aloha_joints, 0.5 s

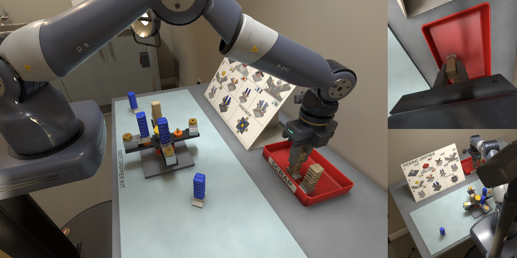R joints 18 75 39 0 66 73, 671 -197 67, 1 0 -100, 100 -2 1, 24. Torso joints 538. Base. Camera 293 -478 466, 23 76 -61, 95 -31 -3
[0.312, 1.313, 0.674, -0.002, 1.147, 1.275, 0.22, 0.538, 0.000, 0.000, 0.000]

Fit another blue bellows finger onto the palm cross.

[0.315, 1.312, 0.680, 0.006, 1.139, 1.269, 0.36, 0.537, 0.000, 0.000, 0.000]
